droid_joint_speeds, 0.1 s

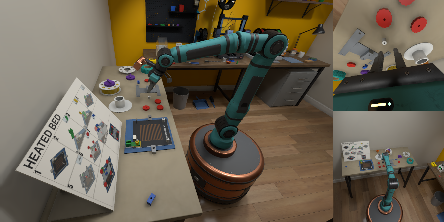R joints -11 -10 115 -9 54 24, 619 80 82, 38 -5 -92, 16 99 1, 30. Camera 424 906 563, 8 -79 -61, -99 -14 6

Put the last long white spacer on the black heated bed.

[0.00, 0.02, 0.06, -0.01, -0.08, 0.01, 0.73]
